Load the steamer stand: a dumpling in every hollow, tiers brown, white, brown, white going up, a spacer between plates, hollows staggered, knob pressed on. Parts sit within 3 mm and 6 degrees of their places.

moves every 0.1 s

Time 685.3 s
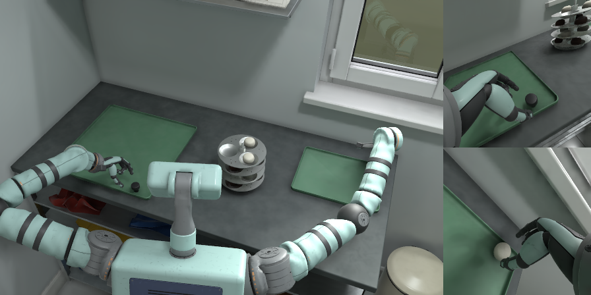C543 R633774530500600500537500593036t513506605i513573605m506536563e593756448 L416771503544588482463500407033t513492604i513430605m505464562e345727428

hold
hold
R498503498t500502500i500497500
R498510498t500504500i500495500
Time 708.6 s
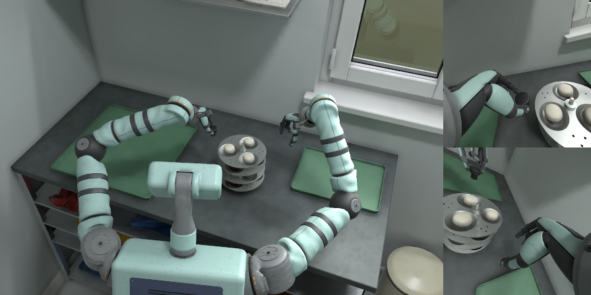C543 R547738518482598492460500592033t513508605i513571606m506536562e587748456 L486734526548588501501500400014t512481604i513444605m505462553e397722485

R445494500503500494500t500503500 L458496517
R445495501503500494500i500496500m500500499 L461498515
R445494501502500495500t500501500i500499500m499500500 L468498513
R445495501502500495500t500502500i500497500e468489523 L477498509
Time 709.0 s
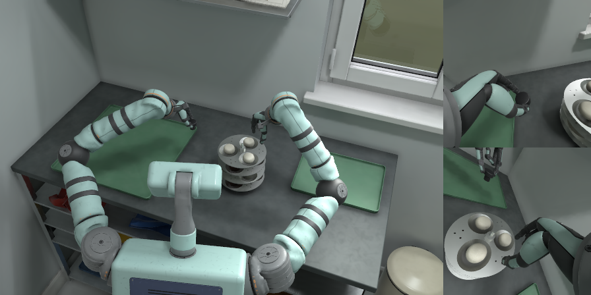C543 R523736519491600495460501592029t513510605i513567606m505537562e577743464 L470733533548588501501500400014t513480604i513444605m505462553e385726483

R448499500503500495500t500501500i500501500m500500501e468495522 L487498504
R455505500503500495500e471499518
R470512500502500496500t500499500
R484514499502500498500
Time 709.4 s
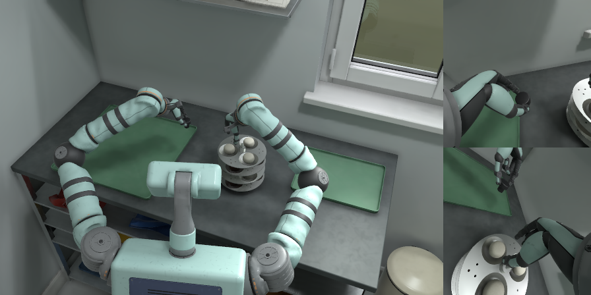C543 R504739519500600499460501592028t513511605i513567606m505536563e565741471 L466733534548588501501500400014t513480604i513444605m505462553e383726482

R494509498
hold
hold
hold
hold
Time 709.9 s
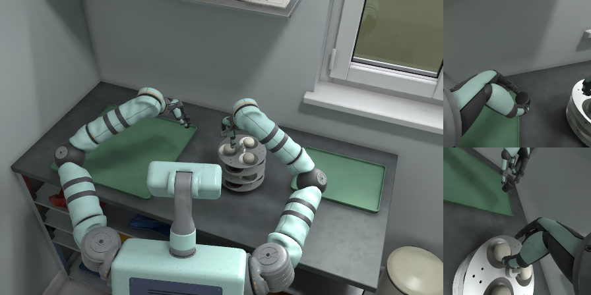C543 R503742519500600500460500592029t513510605i513568606m505536563e565743472 L466733534548588501501500400014t513480604i513444605m505462553e383726482

hold
R501499499
R502499499 L502498499
hold
hold
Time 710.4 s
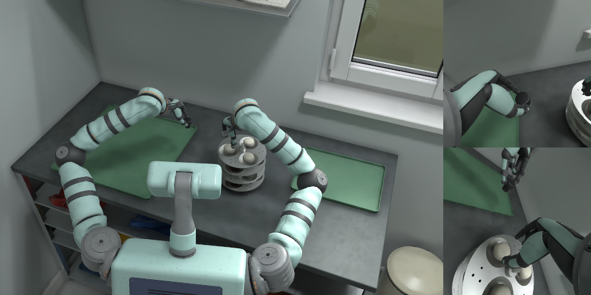C543 R503742519500600500460500592029t513510605i513568606m505536563e565743472 L467733534548588501501500400014t513480604i513444605m505462553e384726482

hold
R500504499
R500509499
R501511498
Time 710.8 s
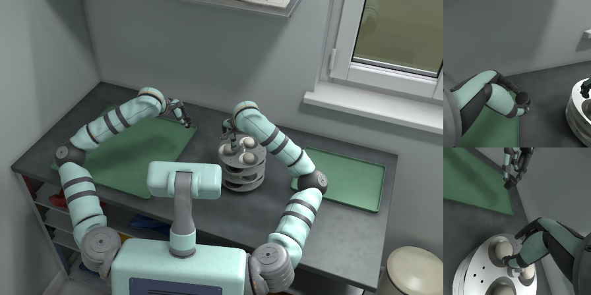C543 R503745519500600500460500592029t513510605i513568606m505536563e566745471 L467733534548588501501500400014t513480604i513444605m505462553e384726482

R501511498
R500508499
R500506499
hold
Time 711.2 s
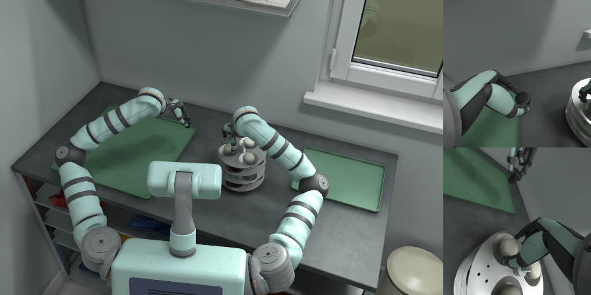C543 R503749519500600500460500592029t513510605i513568606m505536563e567748471 L467733534548588501501500400014t513480604i513444605m505462553e384726482

R500500498
hold
R500498499
R500498499t500503500i500497500
R500499499t500505500i500495500
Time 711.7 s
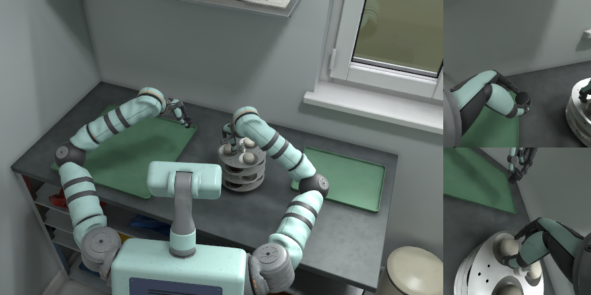C543 R503749519500600500460500592027t513511605i513566606m505536563e567748471 L467733534548588501501500400014t513480604i513444605m505462553e384726482

Ri500495500
R500499499t500505500i500494500
Rt500505500i500494500
Ri500494500
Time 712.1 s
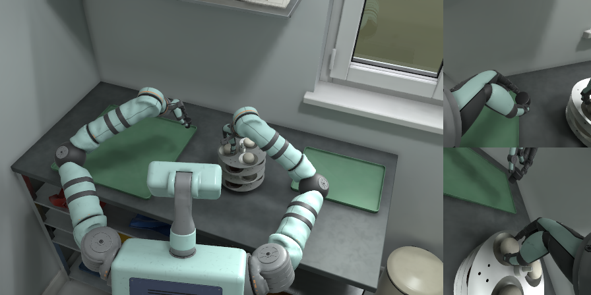C543 R503749519500600500460500592020t513516605i513561606m505536563e567748471 L467733534548588501501500400014t513480604i513444605m505462553e384726482

Rt500502499i500497499
Rt501506498i501493498m500500498
Rm500500497
Rt500507499
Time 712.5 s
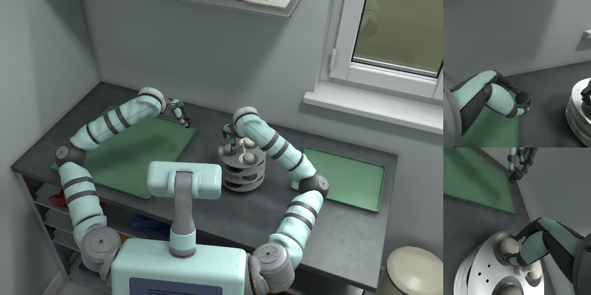C543 R503750519500600500460500592018t513517604i513559605m505537560e567748471 L467733534548588501501500400014t513480604i513444605m505462553e384726482

Rm500500497
R500497498m500500497
R500496498
R499497498m500500497
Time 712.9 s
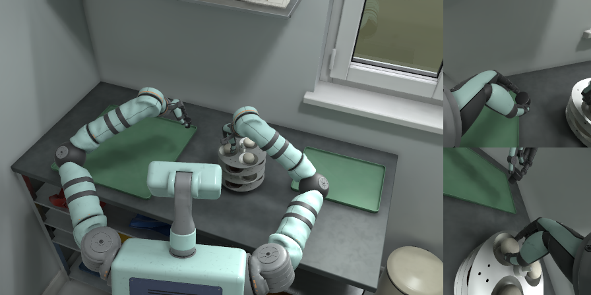C543 R503749519500600500460500592017t513518604i513558605m505537557e567748471 L467733534548588501501500400014t513480604i513444605m505462553e384726482

R498498498
hold
hold
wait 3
R501499498t500503500i500497500
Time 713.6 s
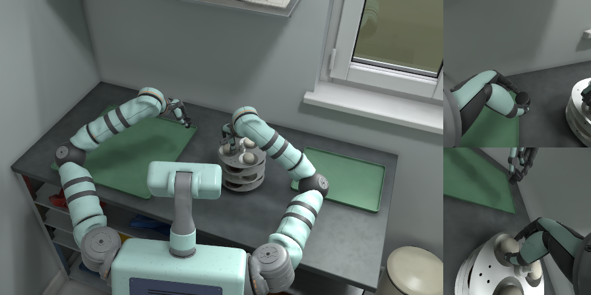C543 R503749519500600500460500592017t513518604i513558605m506537555e567748471 L467733534548588501501500400014t513480604i513444605m505462553e384726482

Rt500499500i500501500
R500498498
R500496498t500498500i500502500
R500490498t500497500i500502500
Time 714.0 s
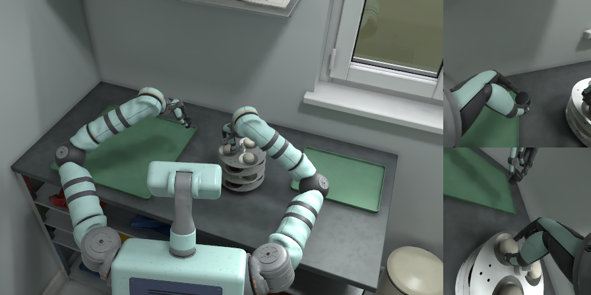C543 R503748519500600500460500592019t512516604i513560605m506537555e567747471 L467733534548588501501500400014t513480604i513444605m505462553e384726482

R501483499t500496500i500504500m500500501 L502498498
R503479498t500491500i500510500m500500504e495490502 L513499493
R509478498t500487500i500515500m500500505e498491500 L525499487
R524483498m500500505e509496494 L536499483t502489497i501510497
